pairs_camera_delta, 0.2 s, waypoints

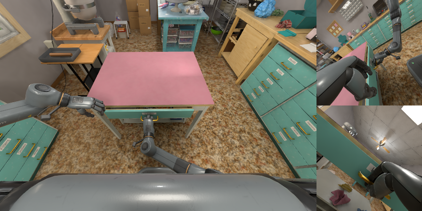R -77 108 767, -1 -16 99, -3 -99 -16, 0, tips 16 46 120, 24 52 123, 6 52 122, -13 50 119. L -332 46 570, 13 56 82, -95 31 -5, 36, tips 17 -21 124, 26 -73 124, 6 -73 124, -15 -73 121. Base. Head 0 54. Camera 697, 0 -58 -81

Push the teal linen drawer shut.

R: position x=+0 y=-6 z=+0 rotation rx=+0.1 ry=+0.0 rz=+0.1 thumb thumb_x=+5 thumb_y=+24 thumb_z=-13 index index_x=-1 index_y=-16 index_z=-8 middle middle_x=+0 middle_y=-4 middle_z=-2 ring ring_x=+0 ring_y=+0 ring_z=+0 | L: position x=+0 y=+0 z=+0 grip=+1 thumb thumb_x=+0 thumb_y=+0 thumb_z=+0 index index_x=+0 index_y=+0 index_z=+0 middle middle_x=+0 middle_y=+0 middle_z=+0 ring ring_x=+0 ring_y=+0 ring_z=+0 | head pan=+0.0 tilt=-0.2
